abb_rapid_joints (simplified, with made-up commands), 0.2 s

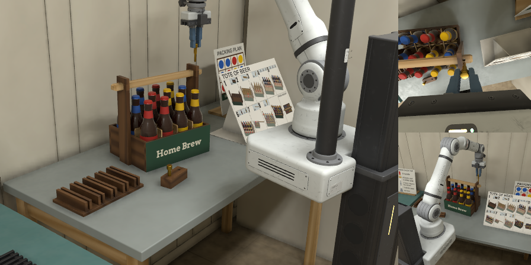R joints 3 32 79 0 69 -5, 661 -36 391, 0 0 -100, 3 -100 0, 16. Torso joints 602. Base. Camera -741 1153 733, 71 -61 -35, -65 -76 2
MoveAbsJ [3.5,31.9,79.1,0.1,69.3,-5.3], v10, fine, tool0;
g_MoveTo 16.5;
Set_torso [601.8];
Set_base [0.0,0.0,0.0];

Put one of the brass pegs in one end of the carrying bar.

MoveAbsJ [3.5,31.9,79.6,0.1,68.8,-5.3], v10, fine, tool0;
g_MoveTo 0.3;
Set_base [0.1,0.0,0.0];
